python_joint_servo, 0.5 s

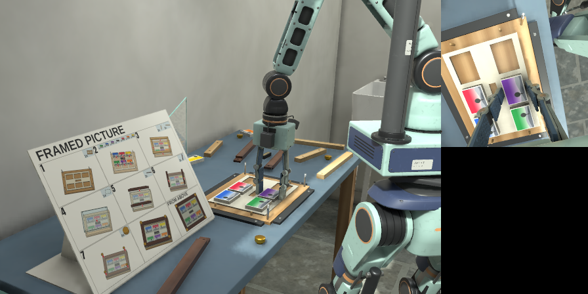R joints -81 35 2 127 -4 18 123, 81 373 35, 0 0 -100, -61 -79 0, 54. Torso joints 386. Base. Camera -1103 680 516, 95 -13 -29, -13 -99 2
arm.servo_j([-1.408, 0.609, 0.032, 2.214, -0.065, 0.318, 2.152])
arm.gripper.move(0.054)
torso.move(0.386)
base.move(0.000, 0.000, 0.000)

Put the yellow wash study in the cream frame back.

arm.servo_j([-1.279, 0.494, 0.114, 2.195, -0.100, 0.440, 1.948])
arm.gripper.move(0.063)
